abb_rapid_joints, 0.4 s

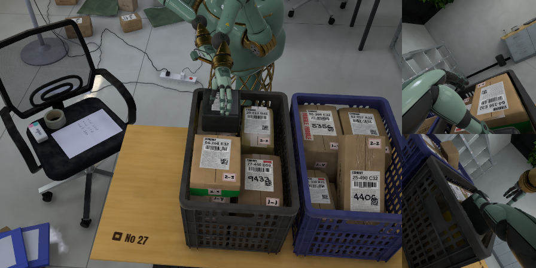R joints 126 4 81 114 67 36 -113, 292 163 280, 18 26 -95, 32 90 31, 23, tips 47 87 62, 22 118 85, 3 129 86. L joints 163 -14 -26 103 -46 -21 96, 459 355 378, 43 23 -88, -33 -86 -38, 81, tips 13 10 103, 18 -89 104, 3 -90 105. Torso joints 655. Camera 1054 954 1160, -45 -51 -73, -75 66 0
T_ROB_R: MoveAbsJ [126.3,4.2,80.8,113.8,66.5,35.6,-113.5], vmax, fine, tool0;
T_ROB_R: g_MoveTo 23.3;
T_ROB_R: Set_thumb [47.0,87.5,62.0];
T_ROB_R: Set_index [22.1,118.0,84.6];
T_ROB_R: Set_middle [3.2,128.7,86.1];
T_ROB_L: MoveAbsJ [162.7,-14.5,-26.4,102.8,-45.5,-20.8,95.9], vmax, fine, tool0;
T_ROB_L: g_MoveTo 80.6;
T_ROB_L: Set_thumb [12.6,10.4,103.3];
T_ROB_L: Set_index [17.8,-88.9,104.0];
T_ROB_L: Set_middle [3.4,-89.5,105.3];
Set_torso [654.8];

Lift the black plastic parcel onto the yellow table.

T_ROB_R: MoveAbsJ [125.9,2.3,80.5,112.9,63.5,36.9,-111.7], vmax, fine, tool0;
T_ROB_R: g_MoveTo 22.9;
T_ROB_R: Set_thumb [46.9,87.6,62.1];
T_ROB_R: Set_index [22.9,120.5,81.3];
T_ROB_R: Set_middle [3.2,128.7,86.2];
T_ROB_L: MoveAbsJ [163.3,-12.3,-22.6,100.2,-43.4,-27.8,92.8], vmax, fine, tool0;
T_ROB_L: Set_thumb [12.7,10.3,103.3];
